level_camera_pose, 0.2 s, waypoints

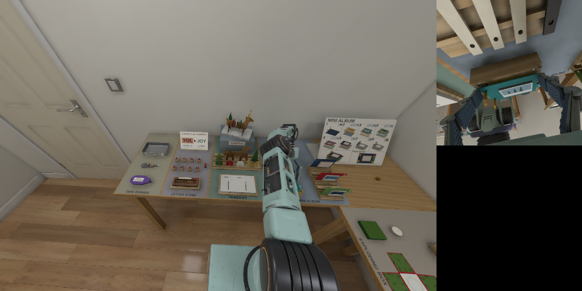R 390 727 459, -4 74 -67, 100 1 -5, 119. Base. Camera 780, 0 71 71, 100 0 0
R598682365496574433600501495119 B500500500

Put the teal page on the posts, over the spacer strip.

R598683365496574433600501495112
